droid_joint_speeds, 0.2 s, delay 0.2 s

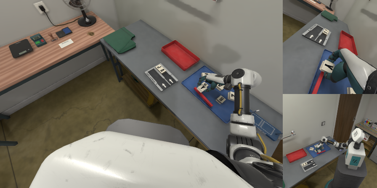R joints 17 33 93 63 -83 -33, 477 -323 82, -11 14 -98, 76 65 0, 36, tips 15 22 124, 23 72 126, 6 73 125, -10 42 56, -22 41 51. Torso joints 361. Base. Head 10 62. Camera 68 6 683, 44 9 -90, 17 -98 -1

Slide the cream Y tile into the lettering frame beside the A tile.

[0.27, -0.71, -0.16, -0.67, -0.15, -0.04, 0.79, 0.000, 0.000, 0.000, 0.000, 0.000, 0.000, 0.000, 0.000, 0.000, 0.000, 0.000, 0.000, 0.000, 0.000, 0.000, 0.000, 0.000, 0.000, 0.00, 0.00, 0.00]
